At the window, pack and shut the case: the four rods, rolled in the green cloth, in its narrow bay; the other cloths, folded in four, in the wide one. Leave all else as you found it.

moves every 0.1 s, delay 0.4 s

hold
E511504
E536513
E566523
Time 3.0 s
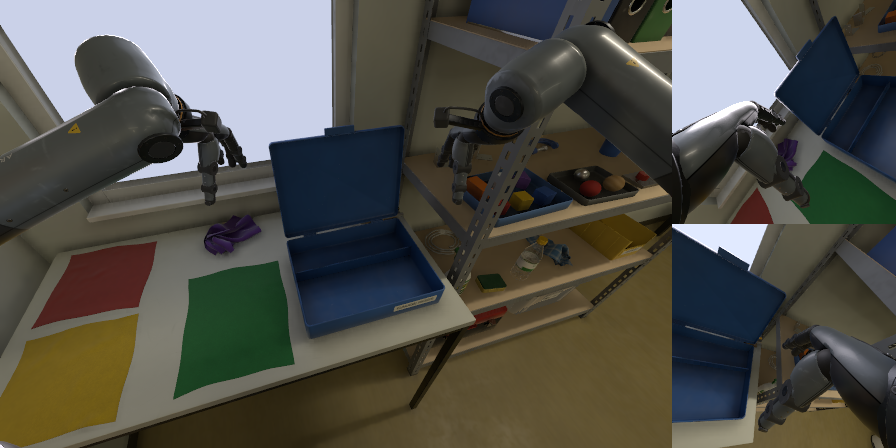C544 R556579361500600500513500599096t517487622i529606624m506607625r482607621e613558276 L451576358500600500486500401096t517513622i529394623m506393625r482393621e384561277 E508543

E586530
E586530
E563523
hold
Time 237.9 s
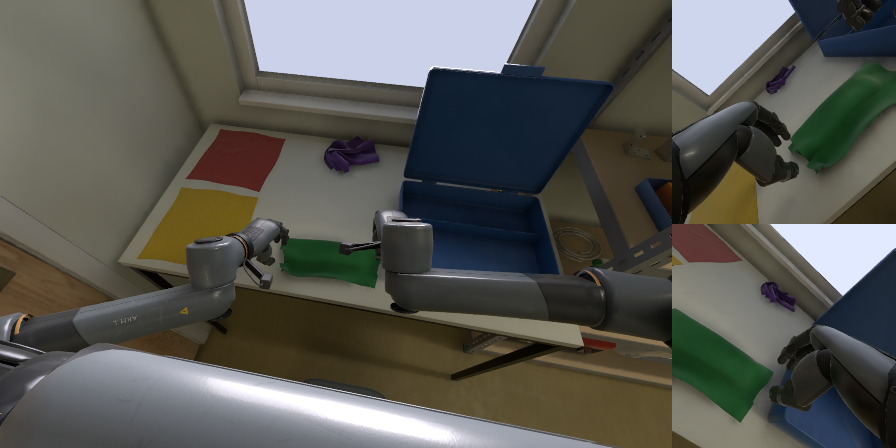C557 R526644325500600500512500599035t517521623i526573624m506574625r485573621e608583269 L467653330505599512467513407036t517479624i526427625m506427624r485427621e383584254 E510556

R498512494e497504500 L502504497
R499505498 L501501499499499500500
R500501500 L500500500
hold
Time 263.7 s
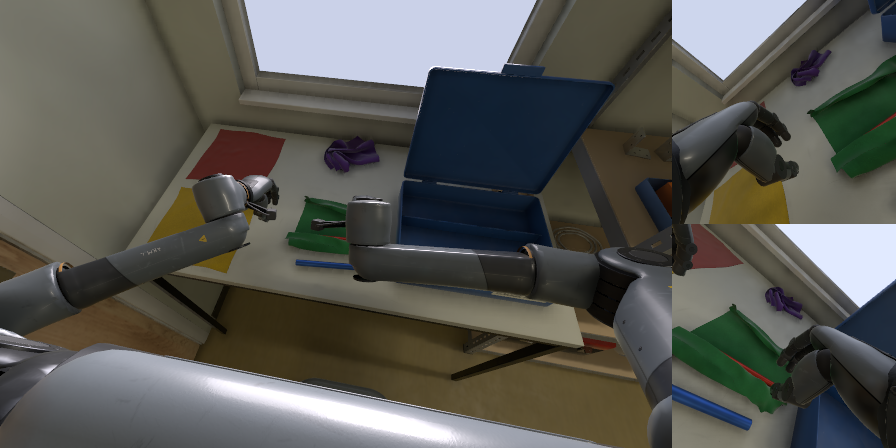C557 R515647340500600501516499599027t517525623i526569625m506569624r485569621e595587280 L460646357502600508482508402034t517478623i526428625m506428625r485428621e389589268 E510556

R484520488 L487502489503500500500
R490514492499499500500 L491501492
R495507496
R499503499500499500500 L499500499
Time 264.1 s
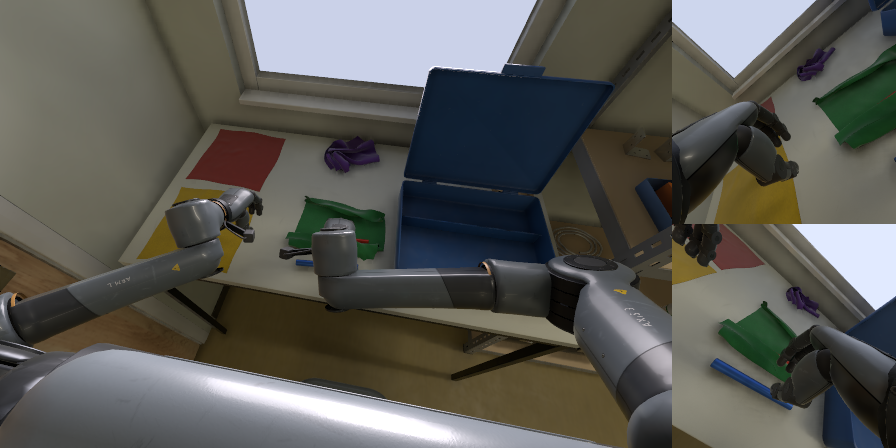C557 R499656329500600499513501599027t517525623i526569624m506569624r485569621e584594281 L450647349503599515482515403034t517478623i526428625m506428625r485428621e383584256 E510556

hold
hold
hold
R500501500
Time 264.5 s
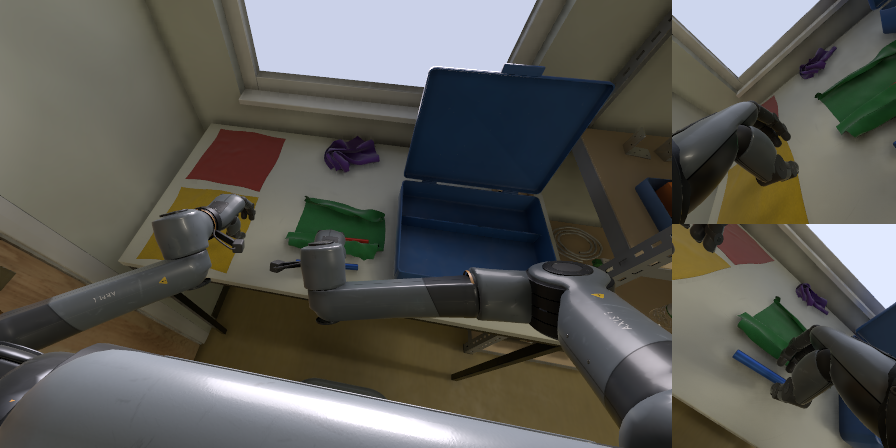C557 R495661326500600498512502599027t517525623i526569624m506569624r485569621e580597280 L446647346503598517482517403034t517478623i526428625m506428625r485428621e381581250 E510556

R500502501
R500504501
R500505500
R500506500
R500506500
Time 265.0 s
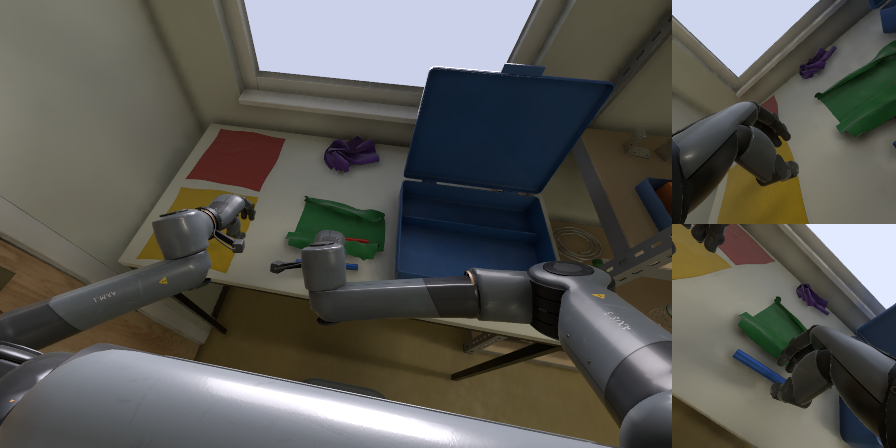C557 R495661326500600498512502599027t517525623i526569624m506569624r485569621e580597280 L446647346503599517482517403034t517478623i526428625m506428625r485428621e381581250 E510556

R500506500500499500500
R499505500
R500505500
R500505500
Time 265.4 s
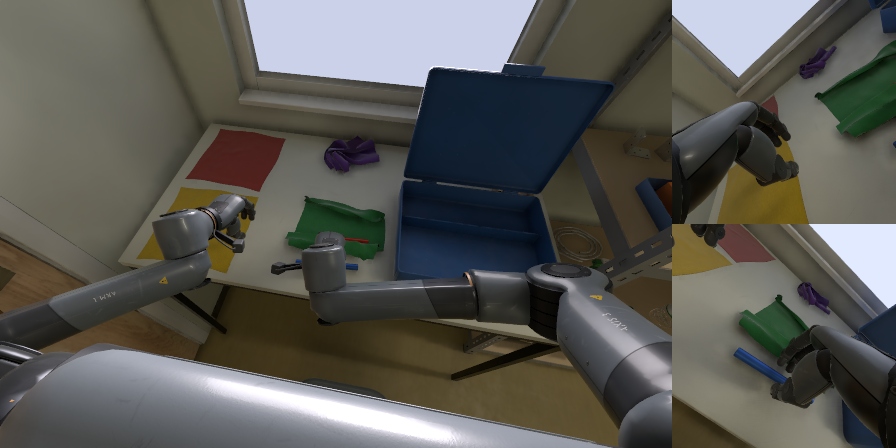C557 R495663326500600498512502599027t517525623i526569624m506569624r485569621e579597280 L446647346503599517482517403034t517478623i526428625m506428625r485428621e381581250 E510556

R500504501
R500503501
hold
hold
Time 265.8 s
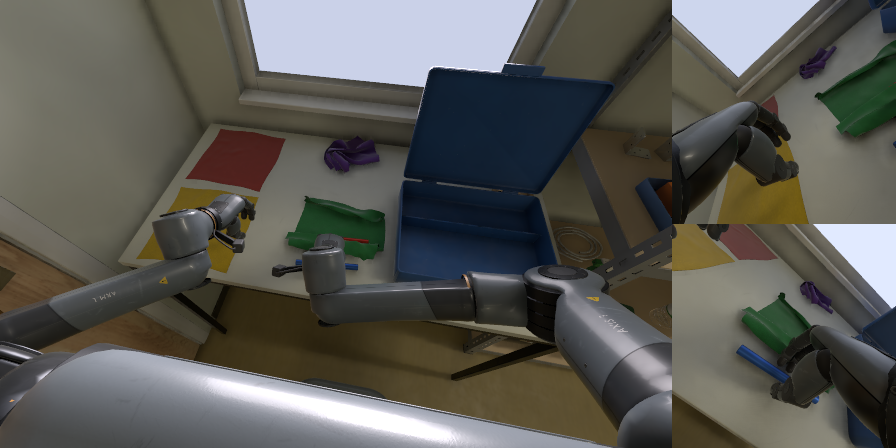C557 R495665326500600498511502599027t517525623i526569624m506569624r485569621e579598279 L446647346503599517482517403034t517478623i526428625m506428625r485428621e381581250 E510556

hold
Rt500504500i500496500m500496500r500496500
Rm500495500
Rt500504500i500496500m500495500r500496500
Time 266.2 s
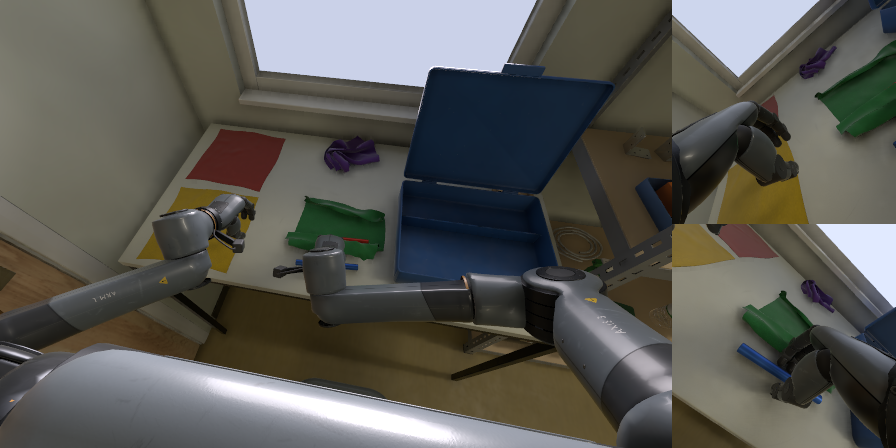C557 R495667327500600498511502599027t517525623i526569624m506569624r485569621e579599279 L446647346503599517482517403034t517478623i526428625m506428625r485428621e381581250 E510556

Rt500504500i500495500m500495500r500496500
Rm500495500r500496500
Rt500504500i500495500m500495500r500496500
Rt500499500i500495500m500497500r500496500
Ri500495500m500500499r500496500
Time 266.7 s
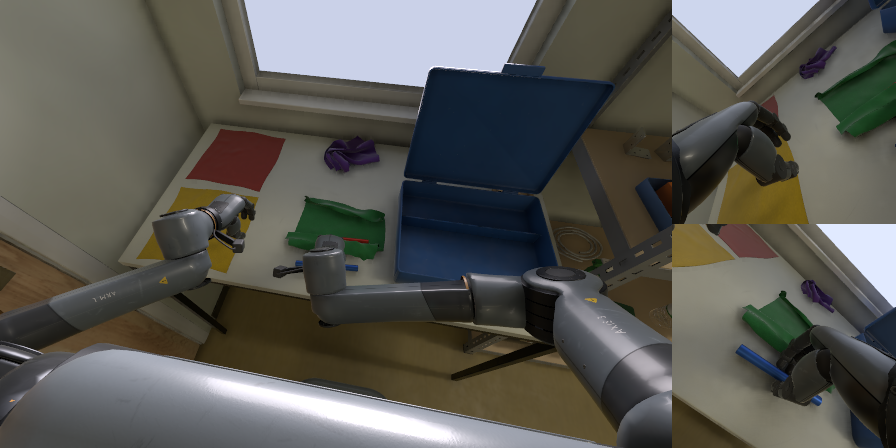C557 R495667327500600498511502599018t517529623i525565625m506564625r486565621e579599279 L446647346503599517482517403034t517478623i526428625m506428625r485428621e381581250 E510556

Rt500503499i500499499m500499499r501494500
Rt500509498i500499499m500498499
Rt501513497i500498498m500497499r500499500
Rt501513497i500496499m500497499r500498499
